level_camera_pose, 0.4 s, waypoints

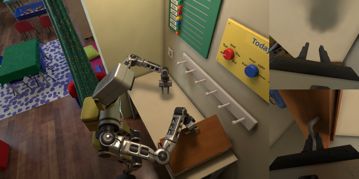R 262 1067 518, 44 88 -18, -34 35 87, 12. L 131 1171 948, -1 94 -34, 100 0 -4, 36. Base. Camera 1284, -9 75 65, 99 12 0
R566767379544588482466535587012 L533793487499594466600500496036 B500500500

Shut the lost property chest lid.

R562782388547585475466543584007 L533793487498594466600500496036
